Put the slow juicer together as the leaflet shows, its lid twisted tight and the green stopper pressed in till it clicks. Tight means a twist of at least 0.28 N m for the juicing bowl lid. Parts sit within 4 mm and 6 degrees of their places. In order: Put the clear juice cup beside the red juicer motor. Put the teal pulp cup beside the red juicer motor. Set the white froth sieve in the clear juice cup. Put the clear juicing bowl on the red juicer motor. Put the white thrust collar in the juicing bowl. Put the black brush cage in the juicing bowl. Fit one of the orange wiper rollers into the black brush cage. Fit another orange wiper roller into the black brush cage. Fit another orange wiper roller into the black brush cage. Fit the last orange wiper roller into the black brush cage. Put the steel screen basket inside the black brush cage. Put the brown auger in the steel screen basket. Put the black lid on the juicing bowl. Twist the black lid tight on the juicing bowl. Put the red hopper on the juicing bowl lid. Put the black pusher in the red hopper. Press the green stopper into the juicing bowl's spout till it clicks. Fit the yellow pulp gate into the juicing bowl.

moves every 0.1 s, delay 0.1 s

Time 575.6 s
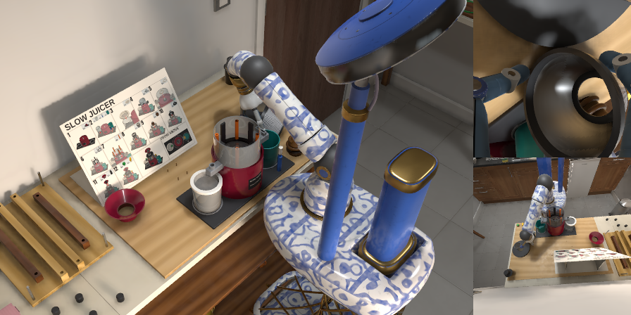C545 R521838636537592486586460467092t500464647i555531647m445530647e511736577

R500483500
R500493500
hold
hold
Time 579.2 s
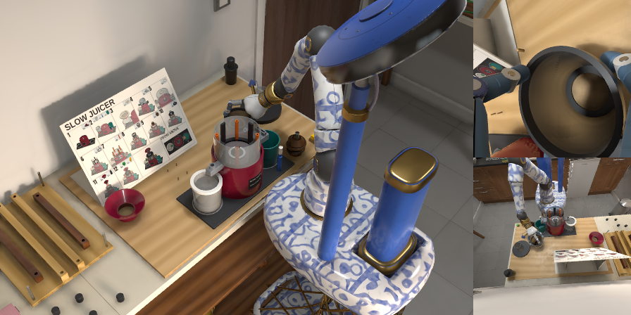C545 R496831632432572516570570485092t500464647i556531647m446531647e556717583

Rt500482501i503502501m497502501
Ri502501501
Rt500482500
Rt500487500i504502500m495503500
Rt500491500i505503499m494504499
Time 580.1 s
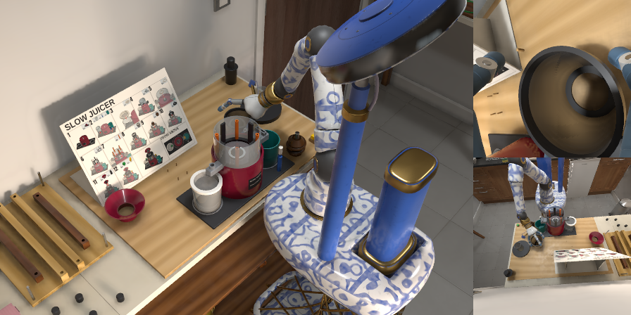C545 R496831632432572516570570485127t500434648i564537647m435537647e556717583

Rt500496500
Rt500496500i502501500
Rt500495499
R500498500t500493499
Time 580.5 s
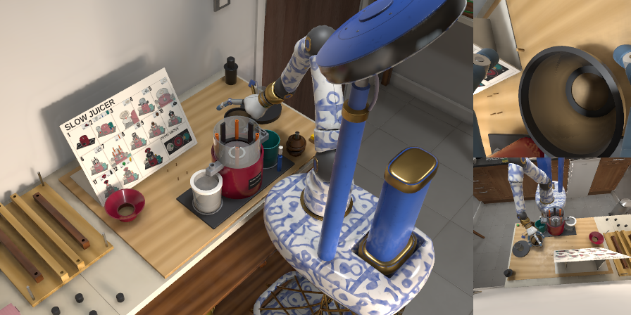C545 R496831632432572516570570485135t500429648i568539646m433538647e556717583

R500490500t500494499
R500480500
R500469500
R500464500499500499500
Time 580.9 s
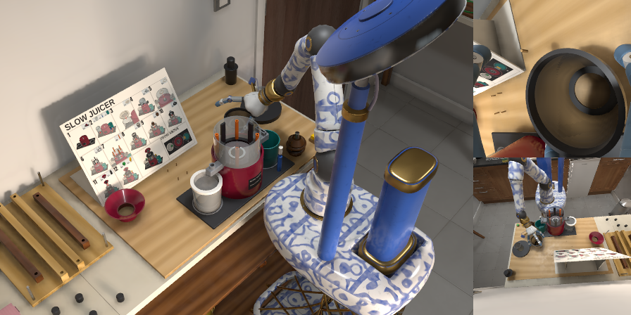C545 R496825632432572516570570485140t500422647i568539647m433538647e556713578

R500467498498501494500
R501475495496502489500
R502486493494502486500
R503495493493503483500
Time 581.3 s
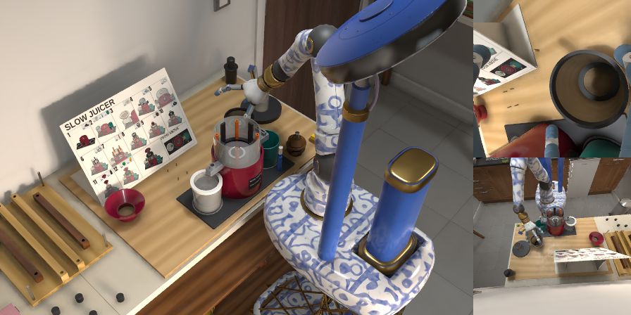C545 R497813630440579515577561481140t500422647i568539647m433538647e553706566

R503501493493504482500
R502504492494504482500
R502507492495504481500
R503509493495504481500
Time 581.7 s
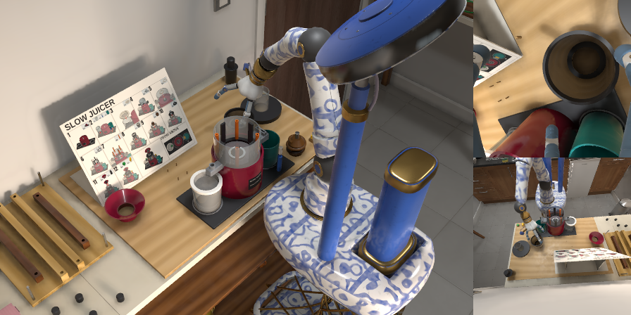C545 R499814627463592508588538471140t500422647i568539647m433539647e544706562

R503509493495504481500
R503510492495504481500
R502509493495504483500
R502508494496504485500
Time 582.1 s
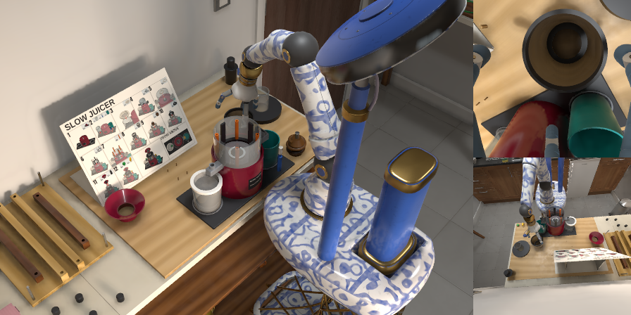C545 R501818624489599502593511464140t500422647i568539647m433539647e534710562

R502505496498502491500
hold
hold
hold
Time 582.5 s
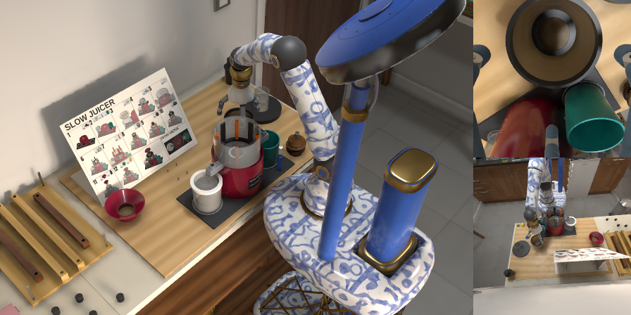C545 R501820622500600500592500462140t500422647i568539647m433538647e530711562

R500507501
R501513501
R501518501500501499500
R501518500
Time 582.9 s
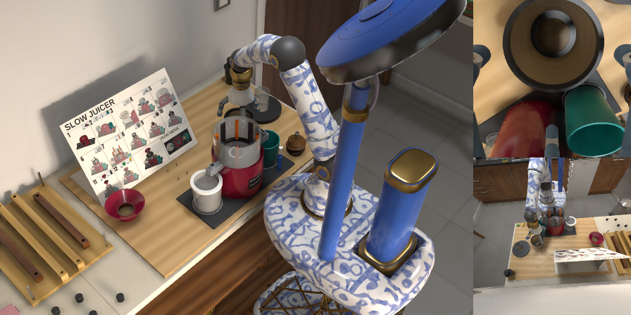C545 R502824623500600500592500462140t500422647i568539647m433538647e529713564

R500512499
hold
hold
hold
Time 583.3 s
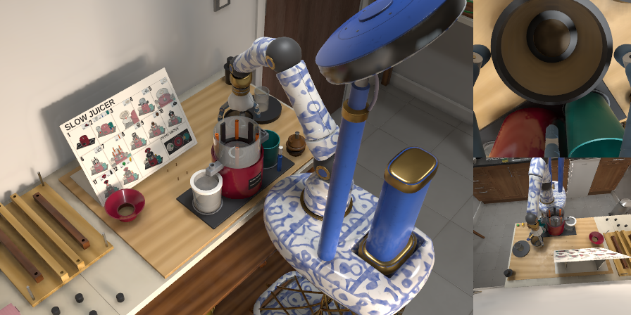C545 R502828622500600500592499461140t500422647i568539647m433538647e528714565

Rt500502500i496498501
hold
Rt500502500i496498501
Rt500502500i496498500
Rt500502500
Rt500502500i497498500
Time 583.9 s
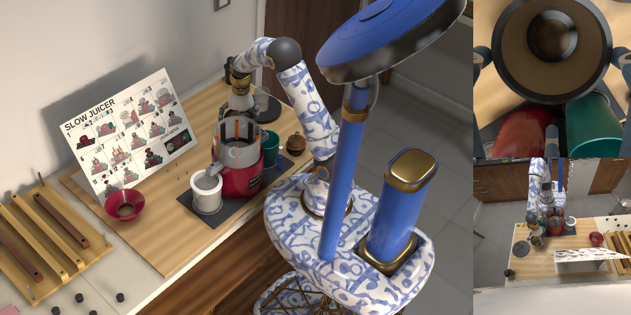C545 R502828622500600500592500461132t500426647i562536647m433538647e528714565

Rt500503500i496498500
Rt500503500i496498500
Rt500503500i496497500
Rt500503500i496496500
Rt500503500i496495500
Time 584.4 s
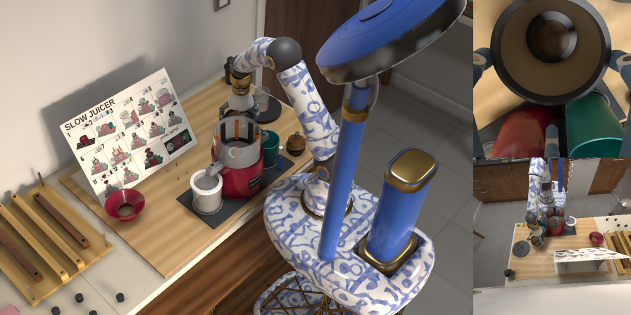C545 R502828622500600500592499461129t500428646i558535647m433538647e528714565

Rt500504500
Rt500505501i495495501
Rt500507501i494494501
Rt500506501
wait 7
R501490500
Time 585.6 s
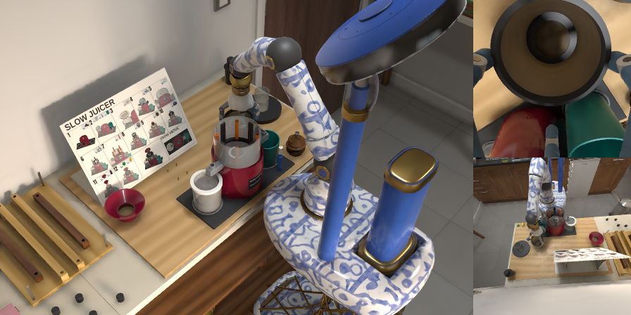C545 R502828622500600500592499461128t500429646i558535647m433538647e528714565

R501479500
R500466498501499501500
R500457495
R500451491500498500500
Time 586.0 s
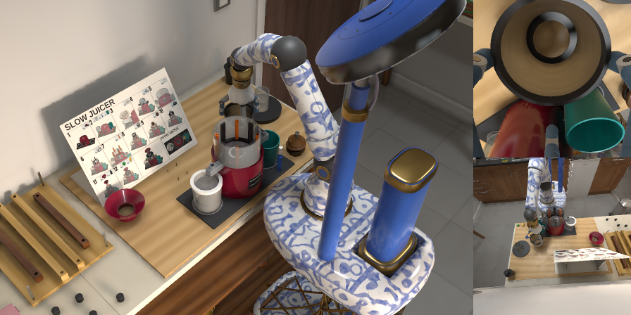C545 R502815622499600501592501462128t500429646i558535647m433538647e532709559

R500450488499497499500
R500449485499496500500
R500449482500496500500
R500449480500496500500
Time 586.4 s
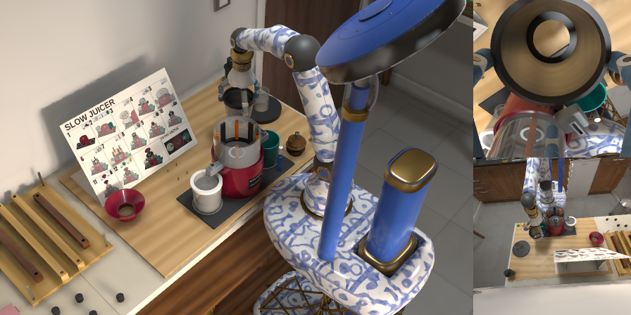C545 R502794615499600501594501466128t500429646i557535647m433539647e541702550

R499450480499496500500
R499450478499496500500
R500452475500496499500
R500456469500496499500
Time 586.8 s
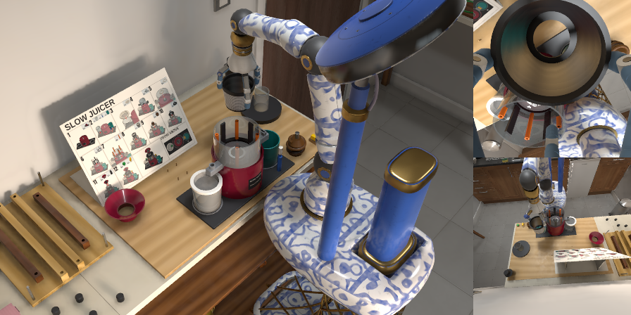C545 R502773606499600501596501472128t500429646i557535647m433539647e550699541

R500462463499495500500
R500470456499495500500
R500479451499496500500
R499486450499496500500
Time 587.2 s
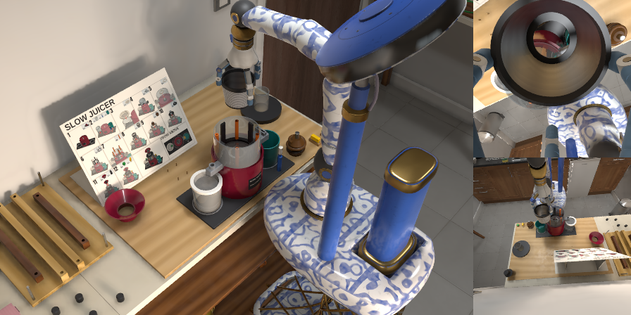C545 R501760589499600501597501478128t500429646i557535647m433539647e561696533

R499492451499496500500
R500504454499497499500
R500516460499497500500
R500529474
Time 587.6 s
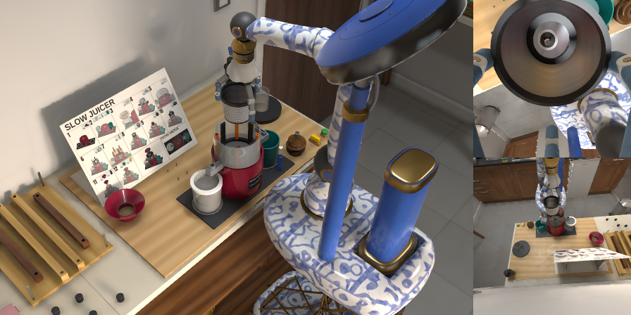C545 R501761570499600501598501482128t500429646i557535647m433539647e571697527

R500539486
R500543495
R500541498
R500533500
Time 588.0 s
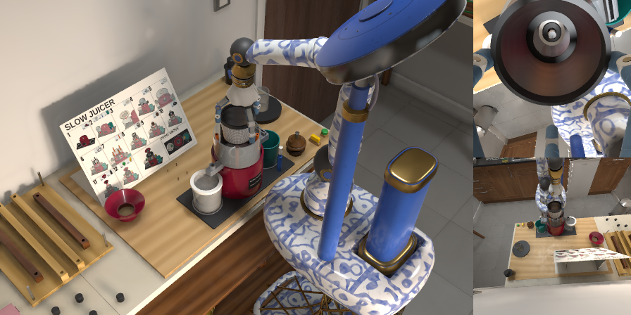C545 R501779566499600500599501483128t500429646i557535647m433538647e570696527

R500525500
R500513500
R500504500
hold
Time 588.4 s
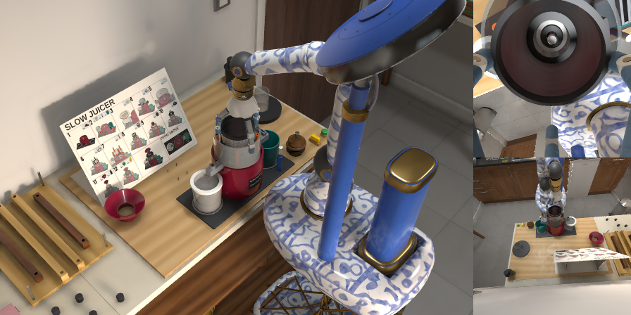C545 R501786566499600500599501483128t500429646i557535647m433539647e568696528

hold
R500508500501500499500
R500515500
R499516500
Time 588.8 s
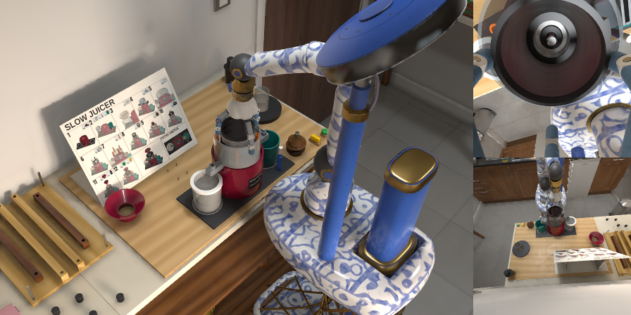C545 R501789566500600500599500483128t500429646i557535647m433539647e566696529

R500512500
R501509500
R500508500
R500505500
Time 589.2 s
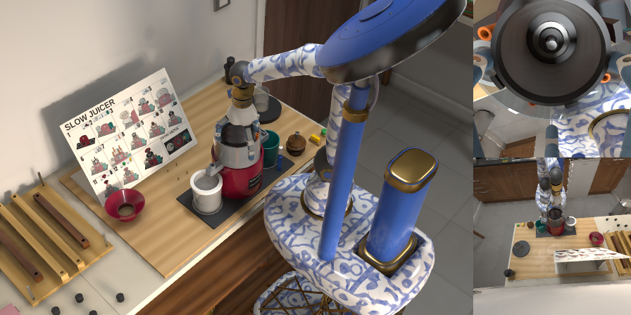C545 R501794566500600500599500483128t500429646i557535647m433539647e565696529

hold
hold
Rt500497500i502501500
Rt500496500i504502500
hold
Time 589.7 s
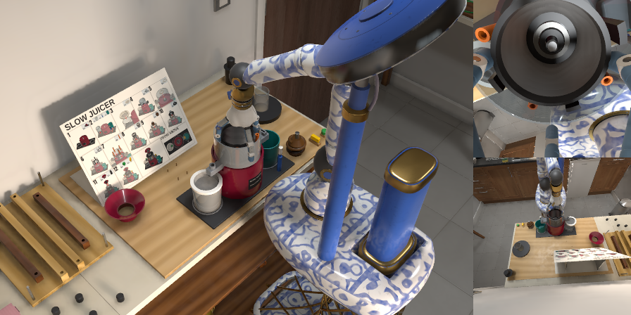C545 R501794566500600500599500483129t500428646i558535647m433539647e564696529

Rt500496500i503502500
Rt500496499
Rt500495499
hold
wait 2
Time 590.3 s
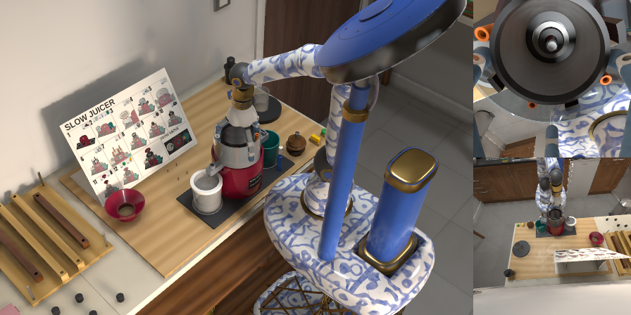C545 R501794566500600501599500483131t500426647i560535648m433539647e564696529

R500487500
R500475500
R500479500t500502499i499501499
Rt500505499i499501499
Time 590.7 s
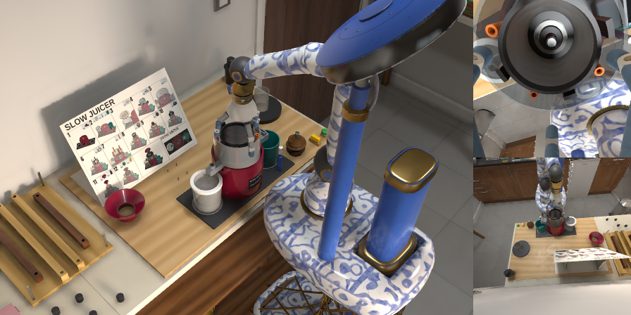C545 R501787566500600501599500483133t500424646i561537647m433539647e567696528

Rt500504500i499499499
Ri501499500
R500498500t500502501i499497500m502499500
R501490501t500508501i494495500m507496500
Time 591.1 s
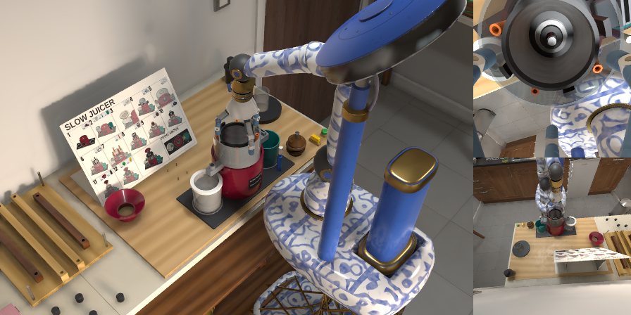C545 R501787566500600501599500483129t500429646i560535647m433538647e567696528

R503480502t500511501i490494500m510495500
R510475509t500509500i490494500m509495500
R519476517t500506500i489494500m509495500
R527487525t500504500i489494500m509495500
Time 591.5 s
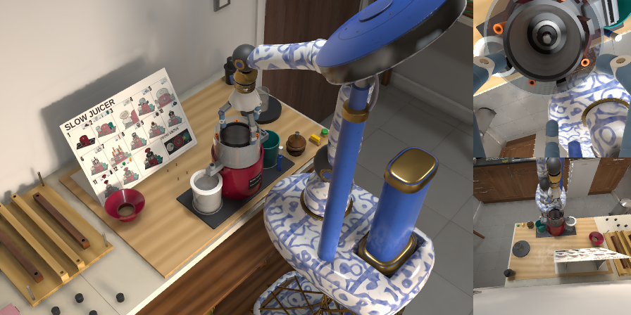C545 R505778570500600501599501483104t500440647i548528647m445532647e572697526

R533500529t500504500i490494500m509495500
R537510533t500506500i490494500m509495500
R540516536t500508500i490494500m510494500
R540522536t500508500i490494500m510494500
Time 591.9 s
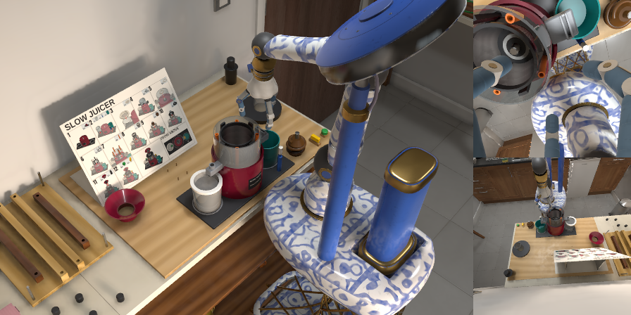C545 R520781583499600500599501483082t500447647i536521647m456526647e574697525

R537528533t500508500i490494500m510494500
R534534530t500509500i490494500m510494500
R532538529t500512500i491495500m511494500
R530542527t500512500i495497500m511494500
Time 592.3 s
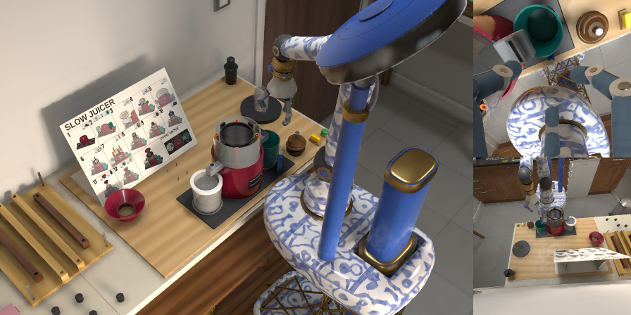C545 R535794596499600499599501483056t500458647i525514647m468519647e569696530

R528544525t500513500i496498500m511493500
R526544524t500513500m505497500
R526543523t500506500m505497500
R522535519t500503500m502499500
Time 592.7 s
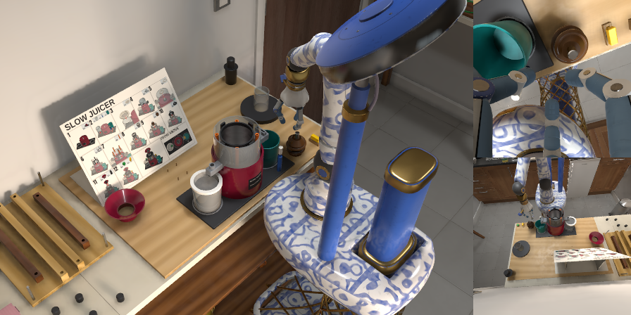C545 R547812605500600499599500483036t500473647i521512647m477513647e556698544

R515524514t500504498i494497498m508496497
R507513507t500503500i500499500m501499500
Rt500502500i501500500
R500500500m498501501
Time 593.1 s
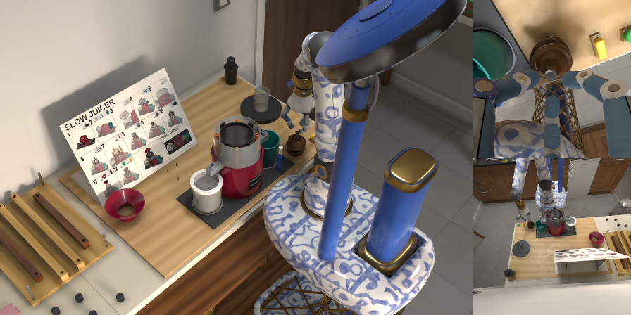C545 R551819609500600500599500483030t500476647i519511646m480511647e552700550

hold
R500501500
R499507500
R499514499
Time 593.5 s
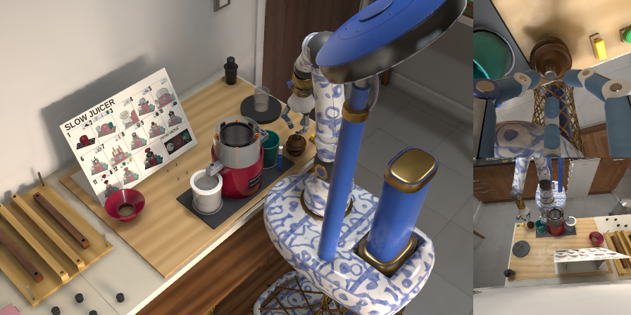C545 R551820609500600500599500483031t500476647i521512646m479512647e552700551

R499521499e486507514
R500523499
R500516500
hold
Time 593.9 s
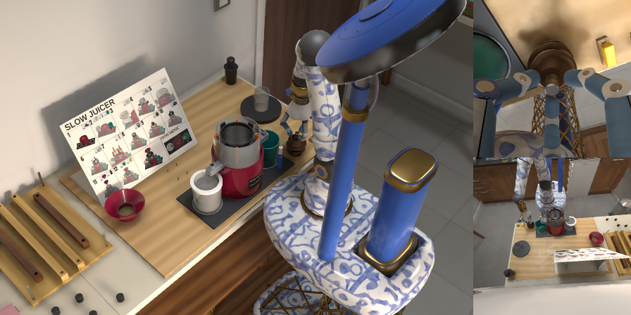C545 R551828609500600500599500483031t500476647i521512646m479512647e547703557

hold
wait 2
R500500500
Rt500505500i495498500m505497500
Ri491495500
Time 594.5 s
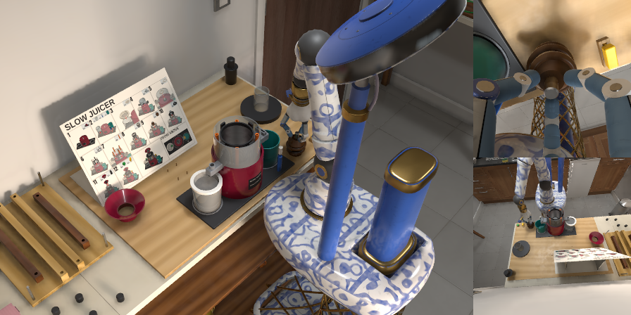C545 R551828609500600500599500483031t500476647i521512646m480512647e547703557

Rt500505500i496498500m505497500
Rt500505500i496497500m505497500
Rt500505500i497498500
Rt500503499i495497498m505497498
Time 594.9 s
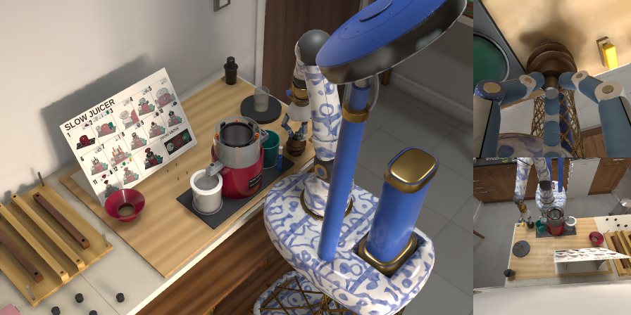C545 R551828609500600500599500483017t500483647i514508647m486508647e547703557

Rt500507497i489494495m510494495
Rt500508496i489494494m510494494
Rt500508496i489494494m510494494
Rm510495494
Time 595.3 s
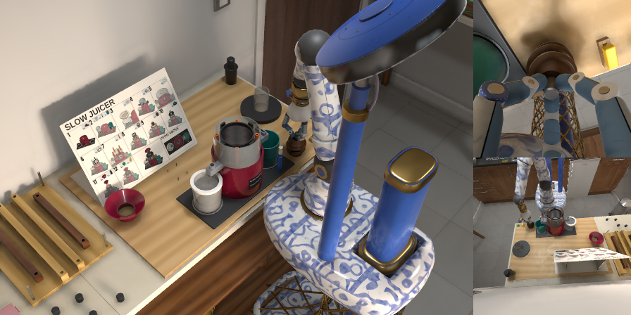C545 R551828609500600500599500483011t500485646i511506646m488506646e547703557

Rt500508496
Ri489493494m511494494
Rt500509495i488493493m512493493
hold
hold
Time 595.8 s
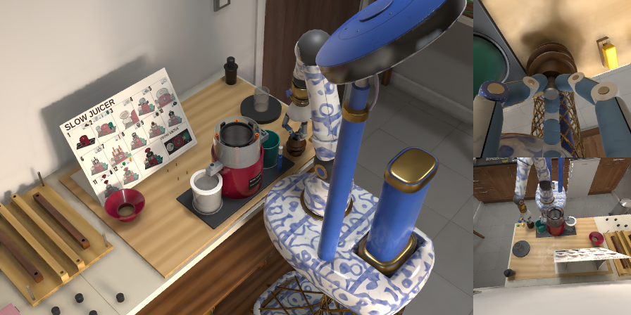C545 R551829609500600500599500483011t500486646i511506646m488506646e547703557

R499499500t500510495i486492492m514492492
Rt500511495
Ri486491491m514492491
hold
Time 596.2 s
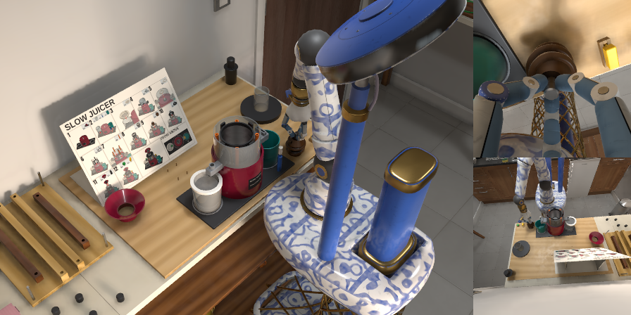C545 R551828609500600500599500483011t500486646i511506646m488506646e547703557

hold
R500488500
R500476500
R499463498
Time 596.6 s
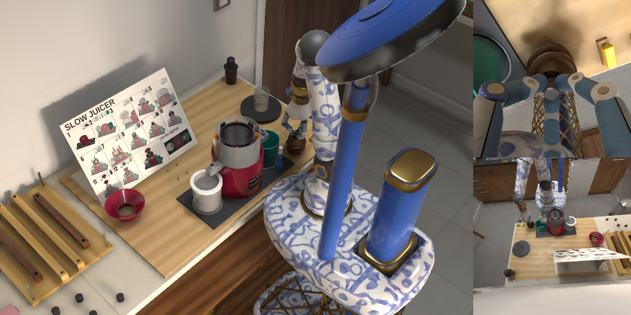C545 R551824609500600500599500483011t500486646i511506646m489506646e549701553

R495453496
R490448493i487492492m513492493
R485446490
R480447486
